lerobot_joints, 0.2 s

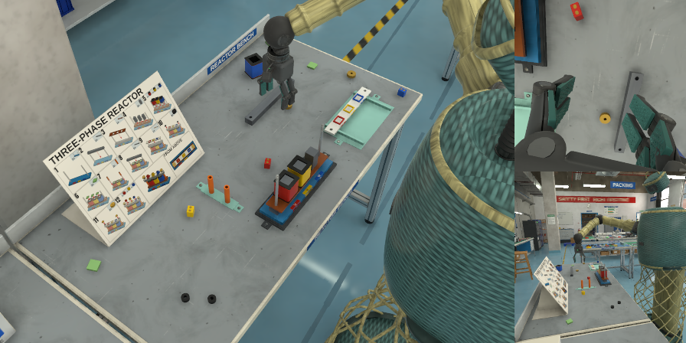R joints 118 61 46 113 -84 -68 -27, 660 -368 150, -1 1 -100, 95 -30 -1, 80. Torso joints 704. Base. Camera 153 737 1253, 29 -57 -77, -89 -46 0
{"j1.pos": 118.2, "j2.pos": 61.0, "j3.pos": 46.1, "j4.pos": 113.0, "j5.pos": -83.8, "j6.pos": -67.9, "j7.pos": -26.8, "grip.pos": 71, "t1.pos": 704.3, "forward.pos": 0.0, "left.pos": 0.0, "turn_left.pos": 0.0}

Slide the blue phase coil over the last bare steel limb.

{"j1.pos": 116.9, "j2.pos": 60.6, "j3.pos": 46.2, "j4.pos": 106.5, "j5.pos": -82.5, "j6.pos": -67.8, "j7.pos": -31.0, "grip.pos": 71, "t1.pos": 704.8, "forward.pos": 0.0, "left.pos": 0.0, "turn_left.pos": 0.0}
